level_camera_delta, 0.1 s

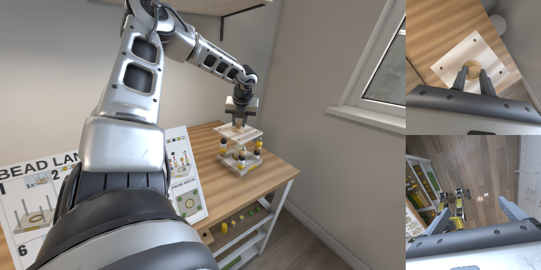R 399 20 -276, 0 100 0, 47 0 -88, 110. L 150 261 557, 10 91 39, 96 1 -27, 29. Base. Head 62 30. Camera 465, 0 50 87, 100 0 0

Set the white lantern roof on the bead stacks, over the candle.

R500500500 L517503495500500499482 E499500
